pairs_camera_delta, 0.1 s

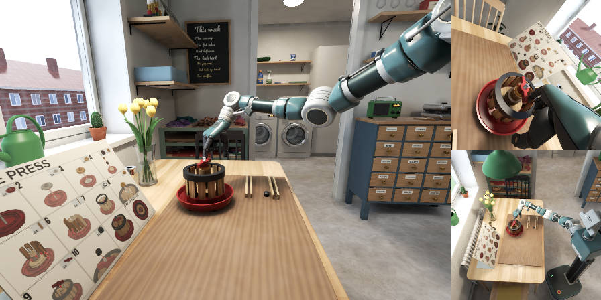R -36 24 819, 0 97 24, -80 14 -59, 49, tips 15 4 124, 14 92 125, 7 44 74, -10 40 66, -22 40 59. Base. Camera 1136, -1 -97 -24

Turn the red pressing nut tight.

position x=+25 y=+6 z=-19 rotation rx=-0.1 ry=+0.0 rz=-0.2 grip=-2 thumb thumb_x=+0 thumb_y=+0 thumb_z=+0 index index_x=+0 index_y=-4 index_z=+1 middle middle_x=+0 middle_y=+0 middle_z=-1 ring ring_x=+0 ring_y=+0 ring_z=-1 little little_x=+0 little_y=+0 little_z=+0 | base forward=+0 left=+0 turn_left=+0.0
